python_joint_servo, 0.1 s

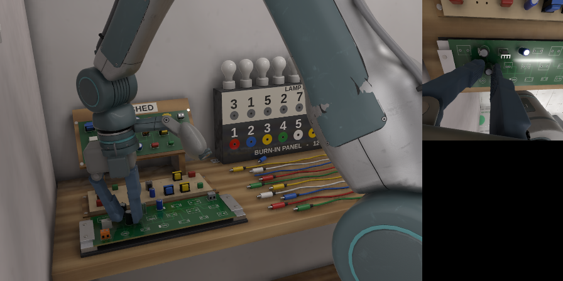R joints -10 25 113 -7 43 -130, 512 64 38, -1 -8 -100, -57 -82 7, 18. Torso joints 41. Base. Camera -98 347 398, 75 -58 -32, -62 -78 -3
arm.servo_j([-0.172, 0.436, 1.970, -0.115, 0.756, -2.274])
arm.gripper.move(0.018)
torso.move(0.041)
base.move(0.000, 0.000, 0.000)

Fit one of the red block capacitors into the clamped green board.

arm.servo_j([-0.171, 0.417, 1.964, -0.112, 0.780, -2.279])
